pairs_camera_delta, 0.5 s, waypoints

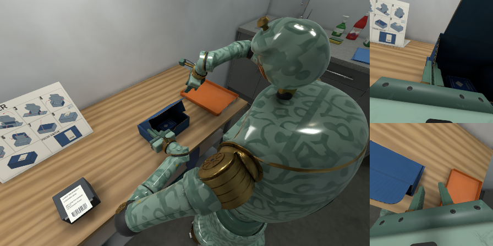R 12 -183 865, -37 31 88, 16 -91 38, 35. L -166 39 821, -70 -44 56, 72 -49 49, 2. Base. Camera 1551, 1 -67 -74

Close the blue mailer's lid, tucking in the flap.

R: position x=-45 y=-12 z=-31 rotation rx=-3.0 ry=-2.4 rz=-21.0 grip=+35 | L: position x=-1 y=+1 z=+1 rotation rx=-0.8 ry=+0.1 rz=+0.1 grip=-2 | base forward=+0 left=+0 turn_left=+0.0
